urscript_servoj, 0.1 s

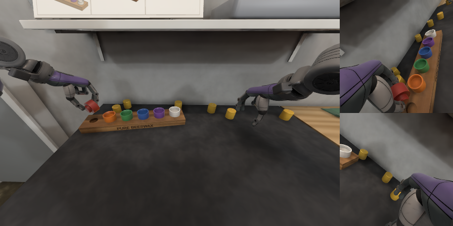R joints 139 73 -88 118 -109 69 -136, 553 -275 96, 8 0 -100, 99 8 8, 65, tips 15 6 124, 24 87 125, 6 86 125, -10 41 66. L joints 113 63 -51 87 92 -75 -15, 605 317 108, 5 -4 -100, -81 58 -7, 24, tips 15 -24 124, 23 -67 125, 7 -58 125, -10 -43 56. Torso joints 235. Base. Head 0 35. Camera 224 0 333, 82 0 -57, 0 -100 0
servoj([2.4266, 1.2754, -1.5288, 2.0653, -1.9064, 1.2032, -2.3657]) # right
rq_move(82) # right
set_thumb([0.015, 0.006, 0.124]) # right
set_index([0.024, 0.087, 0.125]) # right
set_middle([0.006, 0.086, 0.125]) # right
set_ring([-0.010, 0.041, 0.066]) # right
servoj([1.9675, 1.1005, -0.8903, 1.5244, 1.6026, -1.3162, -0.2565]) # left
rq_move(192) # left
set_thumb([0.015, -0.024, 0.124]) # left
set_index([0.023, -0.067, 0.125]) # left
set_middle([0.007, -0.058, 0.125]) # left
set_ring([-0.010, -0.043, 0.056]) # left
set_torso([0.235])
set_base([0.000, 0.000, 0.0000])
set_head([0.0009, 0.6116])

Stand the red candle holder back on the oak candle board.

set_thumb([0.015, 0.007, 0.124]) # right
set_index([0.024, 0.086, 0.125]) # right
servoj([1.9247, 1.1702, -0.8526, 1.6047, 1.7032, -1.3359, -0.3445]) # left
rq_move(231) # left
set_thumb([0.014, -0.035, 0.122]) # left
set_index([0.023, -0.064, 0.124]) # left
set_middle([0.006, -0.051, 0.122]) # left
